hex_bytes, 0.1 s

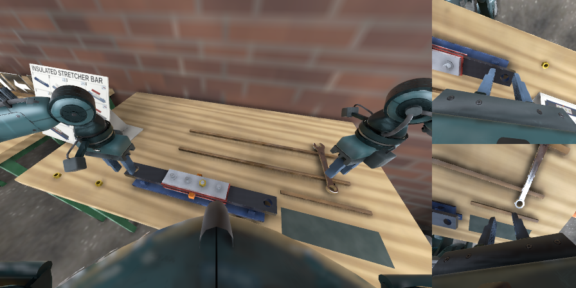R 330 332 220, 0 100 0, 97 0 25, 34. L -272 356 245, 0 100 0, -98 0 18, 38. Base. Head 0 46. Camera 459, 0 72 70, 100 0 0

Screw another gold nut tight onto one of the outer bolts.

800800800800800800B0D7F18CD8197E9806718A6E800800800800800
